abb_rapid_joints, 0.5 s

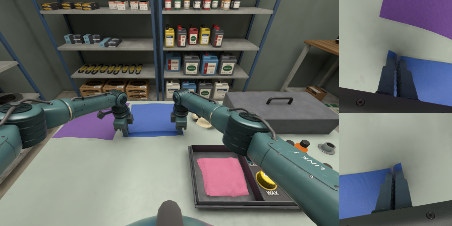R joints 72 -6 -83 22 75 -77 -61, 607 -50 14, 1 0 -100, -100 0 -1, 3. L joints 79 22 -104 50 92 -70 -62, 597 212 14, 1 2 -100, 100 -2 1, 6. Torso joints 429. Base. Head 0 40. Camera 114 0 547, 77 0 -64, 0 -100 0
T_ROB_R: MoveAbsJ [72.3,-6.4,-83.0,22.0,75.1,-76.7,-60.9], vmax, fine, tool0;
T_ROB_R: g_MoveTo 2.8;
T_ROB_L: MoveAbsJ [79.0,21.7,-103.8,49.7,92.5,-70.0,-61.9], vmax, fine, tool0;
T_ROB_L: g_MoveTo 5.9;
Set_torso [429.4];
Set_base [0.0,0.0,0.0];
Set_head [0.0,39.9];

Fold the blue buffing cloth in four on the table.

T_ROB_R: MoveAbsJ [72.1,-6.4,-83.0,21.9,75.0,-76.5,-61.0], vmax, fine, tool0;
T_ROB_R: g_MoveTo 3.1;
T_ROB_L: MoveAbsJ [79.0,21.7,-103.8,49.7,92.4,-69.9,-61.9], vmax, fine, tool0;
T_ROB_L: g_MoveTo 2.2;
Set_head [0.0,40.0];
